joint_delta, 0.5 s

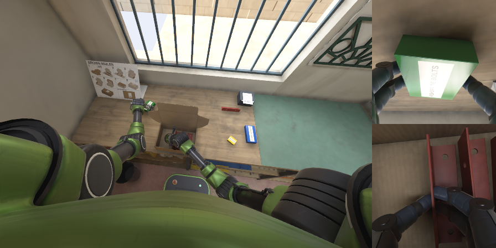R joints -49 1 90 16 -50 127, 411 136 34, 32 -2 -95, -3 -100 1, 0, tips 0 -8 145, 12 6 145, -12 6 146. L joints 20 24 54 -23 -34 -107, 691 414 21, 45 -20 -87, 38 93 -2, 64, tips 0 40 145, 12 -41 146, -12 -41 147. Torso joints 713. Base. Camera 97 9 900, 46 6 -88, 12 -99 0

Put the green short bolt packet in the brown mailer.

R500497522496482506502t500498500i500504500m500504500 L499478598530431458485t500472493i500526495m500525495 B500500500
